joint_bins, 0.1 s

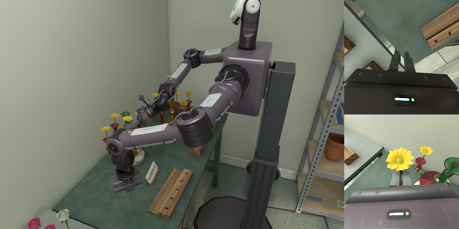R joints 81 2 -107 84 -16 -42 -71, 559 229 300, 68 53 -50, 61 -79 0, 5. L joints 79 87 -100 88 -68 0 -130, 375 541 191, 0 0 -100, -66 -75 0, 12. Torso joints 852. Base. Camera -72 1105 984, 35 -79 -51, -92 -39 -3

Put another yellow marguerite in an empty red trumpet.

128 128 128 128 128 128 128 16 128 128 128 128 128 128 128 29 128 128 128 128
